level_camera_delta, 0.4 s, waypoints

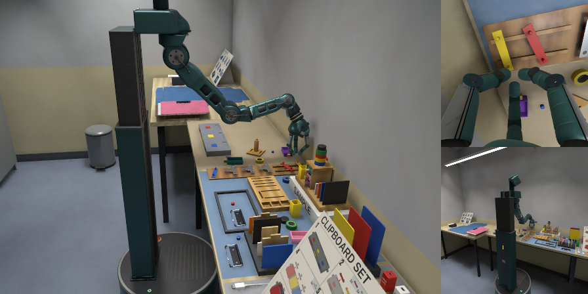R 363 688 1531, 0 100 0, -85 0 53, 14, tips 0 -16 153, 14 8 153, -13 8 153. Base. Camera 1569, 0 40 92, 100 -1 0

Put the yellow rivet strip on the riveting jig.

R512524504500500500501t500500500i501500500m500500500 B500500500
